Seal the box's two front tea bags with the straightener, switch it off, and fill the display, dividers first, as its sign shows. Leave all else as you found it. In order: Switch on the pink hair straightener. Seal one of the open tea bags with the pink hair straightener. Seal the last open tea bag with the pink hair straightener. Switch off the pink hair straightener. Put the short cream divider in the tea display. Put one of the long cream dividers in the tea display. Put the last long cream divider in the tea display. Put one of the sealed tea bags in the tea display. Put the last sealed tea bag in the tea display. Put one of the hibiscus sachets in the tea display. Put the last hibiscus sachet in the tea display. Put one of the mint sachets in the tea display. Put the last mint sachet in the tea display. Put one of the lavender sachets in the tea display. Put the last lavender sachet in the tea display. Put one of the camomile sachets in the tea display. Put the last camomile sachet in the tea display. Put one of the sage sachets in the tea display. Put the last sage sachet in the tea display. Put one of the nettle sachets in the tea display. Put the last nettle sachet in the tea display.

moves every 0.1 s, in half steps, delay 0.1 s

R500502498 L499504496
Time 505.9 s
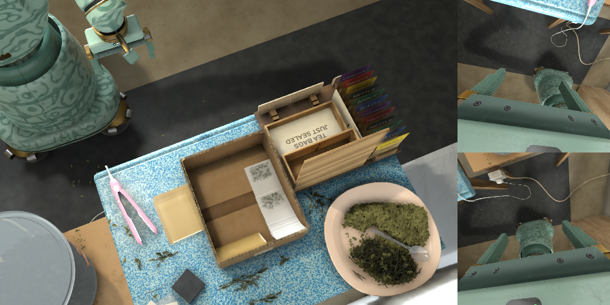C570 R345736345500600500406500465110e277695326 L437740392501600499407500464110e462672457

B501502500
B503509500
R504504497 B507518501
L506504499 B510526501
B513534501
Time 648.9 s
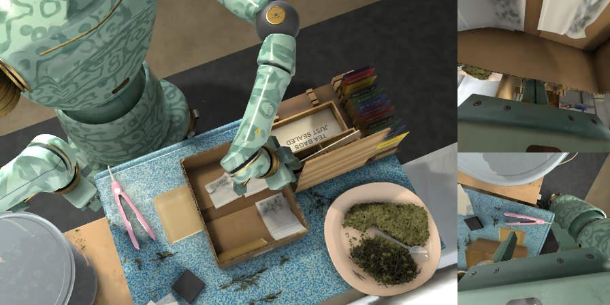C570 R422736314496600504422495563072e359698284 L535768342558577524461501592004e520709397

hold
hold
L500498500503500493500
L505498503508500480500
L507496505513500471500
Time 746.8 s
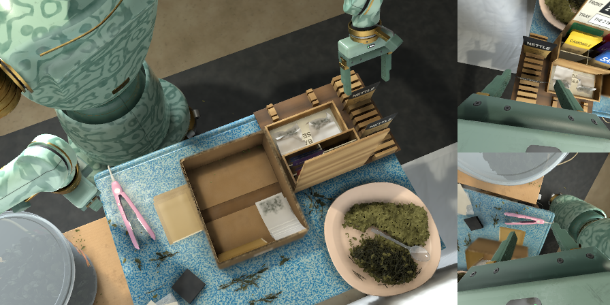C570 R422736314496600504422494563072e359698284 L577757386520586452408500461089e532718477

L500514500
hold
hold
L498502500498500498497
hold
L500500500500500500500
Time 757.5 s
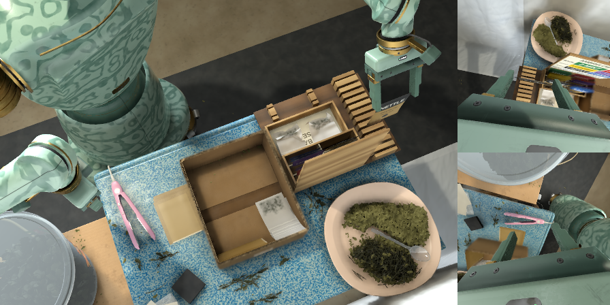C570 R422736314496600504422494563072e359698284 L580730364521585452408500460079e538709450

L412498464505502503500
L419522469505502503500
L437542478
L465558488
L487558496
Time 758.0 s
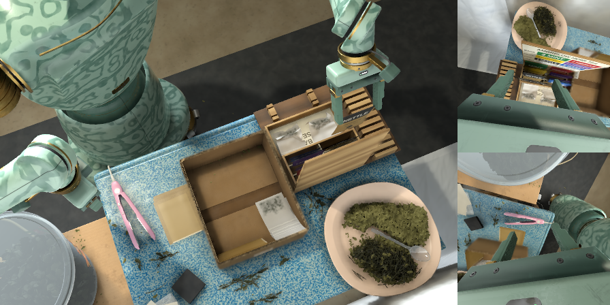C570 R422736314496600504422494563072e359698284 L561734356519587455408500461079e538711448

L496538501
L498516502
L500502502500500500500
hold
hold
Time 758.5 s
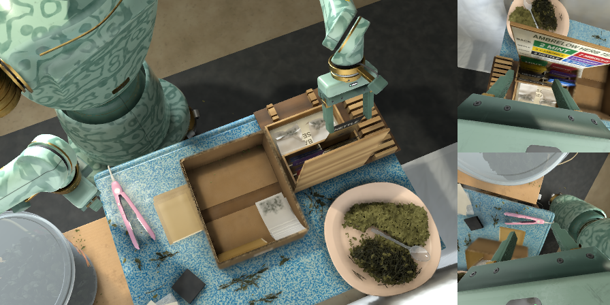C570 R422736314496600504422495563072e359698284 L561741356519587455408500461079e538713449

hold
L500514500
L500532500502500502500
L500554502504500501500
L500566502504500501500
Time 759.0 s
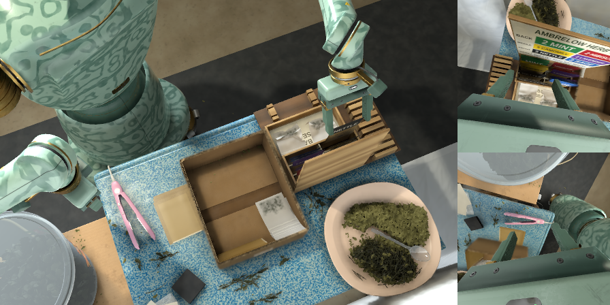C570 R422736314496600504422495563072e359698284 L561745356518588456408500461079e538715449

L500564500
L500548500
L498526500
L498510502502500500500
hold
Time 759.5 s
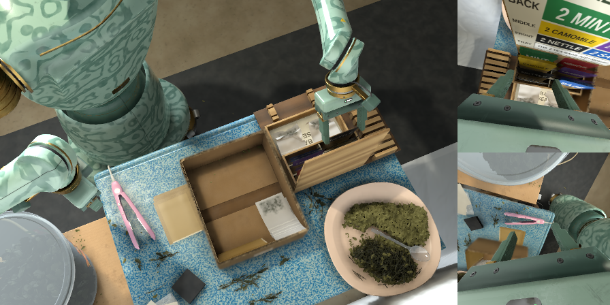C570 R422736314496600504422495563072e359698284 L561757356518589458408500461079e537720449

hold
L500500500500500500506
hold
L496496503
L487472517
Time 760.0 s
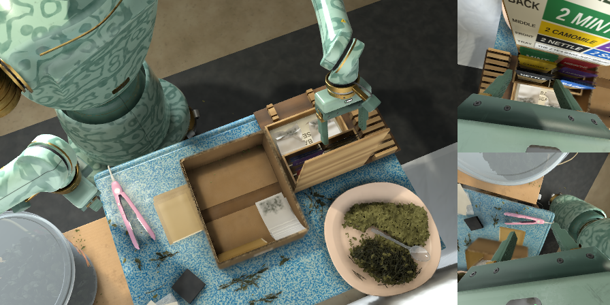C570 R422736314496600504422495563072e359698284 L561757356517589459408500461085e537720449

L474448534
L457452549
L442468560502500502500
L437480565505500503500
L436480568
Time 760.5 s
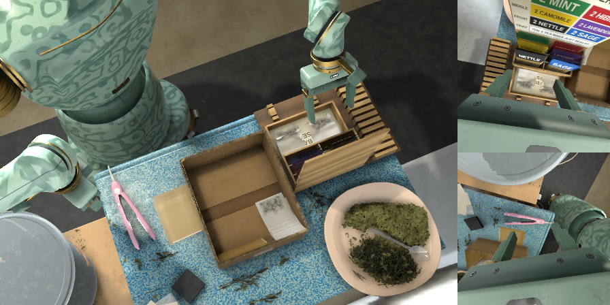C570 R422736314496600504422494563072e359698284 L551747367518589459408500461085e537715459

L439482565504500501500
L444484560
L461490542503500504500
L478496523
L491500508
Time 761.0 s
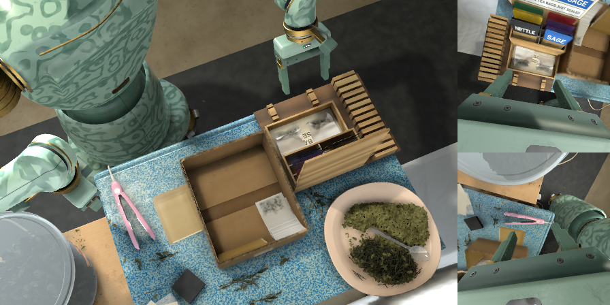C570 R422736314496600504422494563072e359698284 L538742381517590461408500461085e534711472

hold
hold
hold
hold
hold
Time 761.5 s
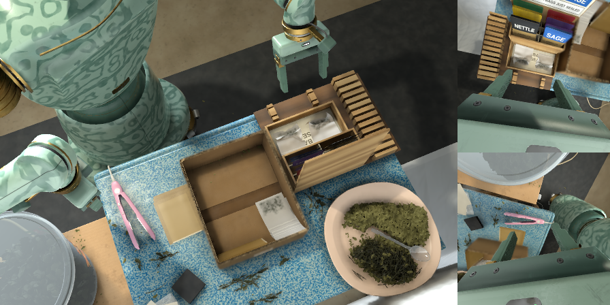C570 R422736314496600504422495563072e359698284 L537742381516591461408500461085e534710473

hold
hold
hold
hold
hold
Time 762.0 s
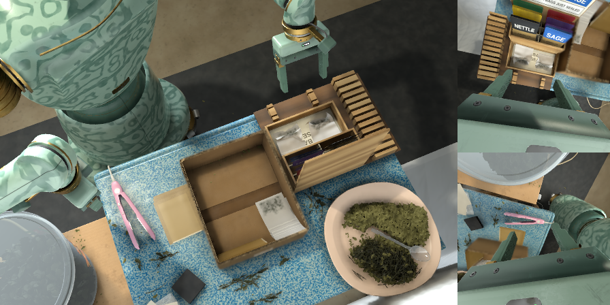C570 R422736314496600504422495563072e359698284 L537742381516591461408500461085e534710473

done
